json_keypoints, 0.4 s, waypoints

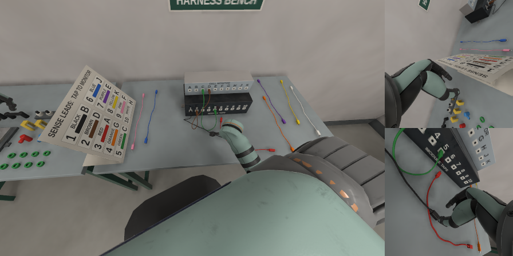R 281 -368 49, -15 -14 -98, 67 -75 0, 15, tips 13 20 104, 13 59 105, 5 36 62. L 499 326 352, 17 18 -97, -72 70 0, 15, tips 13 -20 104, 13 -59 105, 5 -36 62. Base. Head -26 55. Camera 71 -31 627, 49 -25 -83, -44 -90 1
{"right": {"points": [299.3, -351.1, 166.9, 269.7, -354.7, 49.3, 292.9, -380.8, 49.4], "thumb": [12.8, 20.2, 104.3], "index": [13.2, 59.4, 104.8], "middle": [5.3, 36.1, 62.0]}, "left": {"points": [478.6, 304.5, 468.5, 486.9, 338.1, 352.3, 511.9, 313.8, 352.3], "thumb": [13.4, -19.8, 103.9], "index": [12.8, -58.6, 105.2], "middle": [5.3, -36.0, 62.3]}, "base": [0.0, 0.0, 0.000], "head": [-0.458, 0.960]}

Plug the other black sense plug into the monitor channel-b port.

{"right": {"points": [299.8, -351.7, 164.7, 270.3, -355.0, 47.1, 293.4, -380.8, 47.2], "thumb": [12.7, 20.3, 104.3], "index": [13.2, 59.0, 104.8], "middle": [5.3, 36.3, 61.7]}, "left": {"points": [478.7, 304.6, 468.3, 486.9, 338.5, 352.1, 512.2, 314.0, 352.1], "thumb": [12.9, -19.2, 104.6], "index": [13.3, -58.2, 105.4], "middle": [5.3, -36.6, 62.1]}, "base": [0.0, -0.1, 0.000]}
